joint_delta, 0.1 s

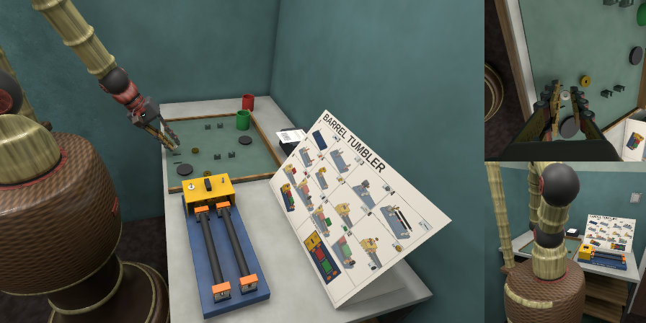R joints -47 -31 82 104 -85 22 35, 374 220 63, 51 1 -86, 86 3 51, 17. Torso joints 289. Base. Camera 461 -590 604, 17 77 -62, 98 -18 4

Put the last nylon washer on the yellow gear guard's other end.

R533561403531576539444497 B500500500
